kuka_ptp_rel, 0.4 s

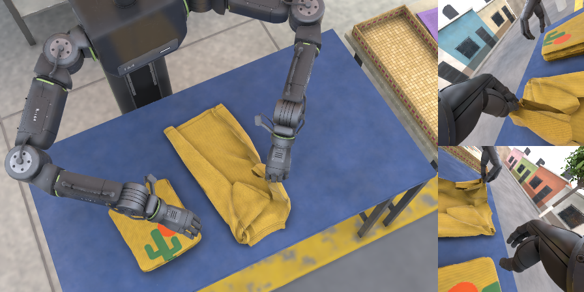R joints 68 48 -74 97 75 -44 1, 585 -133 927, 11 12 -99, 69 70 17, 30, tips 12 18 105, 18 61 105, 3 61 106, -11 61 102, -23 62 92. L joints 89 49 -102 97 83 -33 7, 583 136 930, 9 -10 -99, -71 69 -13, 0, tips 13 -35 104, 19 -43 106, 3 -38 106, -10 -38 102, -23 -40 91. Torso joints 706. Base. Camera 1015 -224 2268, -40 19 -90, 50 86 -4

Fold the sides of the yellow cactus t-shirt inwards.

R: PTP_REL {A1 0.02, A2 0.01, A3 -0.01, A4 0.05, A5 -0.03, A6 -0.01, A7 0.05}
R: GRIP(30.0)
L: PTP_REL {A1 -1.61, A2 -6.39, A3 0.56, A4 -0.06, A5 -10.92, A6 -2.23, A7 14.00}
